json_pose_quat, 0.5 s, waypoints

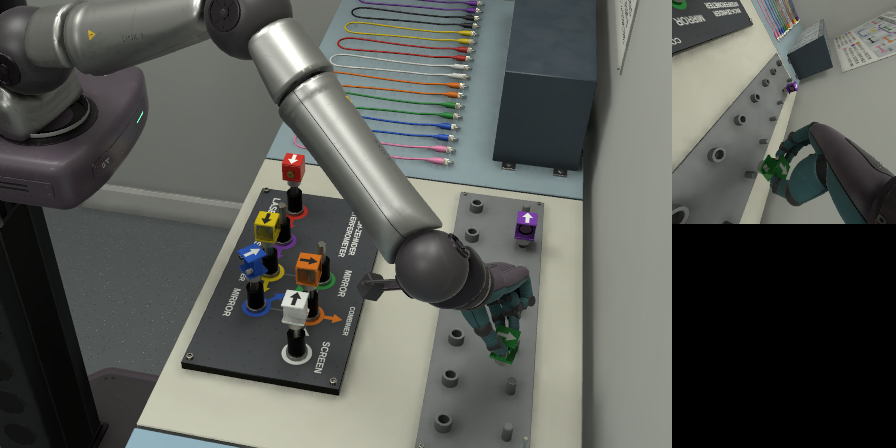R 725 -139 103, 44 -5 -90, 12 99 0, 24, tips 16 26 124, 24 64 125, 7 66 125, -9 41 57, -21 40 52. Base. Camera 679 -925 915, -16 75 -64, 98 22 0
{"arm": {"position": [0.725, -0.139, 0.103], "rotation": [0.227, 0.059, 0.972, -0.013], "gripper": 0.024, "thumb": [0.016, 0.026, 0.124], "index": [0.024, 0.064, 0.125], "middle": [0.007, 0.066, 0.125], "ring": [-0.009, 0.041, 0.057], "little": [-0.021, 0.040, 0.052]}, "base": [0.000, 0.000, 0.000]}

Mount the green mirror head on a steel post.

{"arm": {"position": [0.647, -0.095, 0.124], "rotation": [0.205, 0.382, 0.897, -0.089], "gripper": 0.009, "thumb": [0.016, 0.038, 0.121], "index": [0.023, 0.059, 0.123], "middle": [0.006, 0.059, 0.123], "ring": [-0.010, 0.043, 0.056], "little": [-0.021, 0.041, 0.051]}}
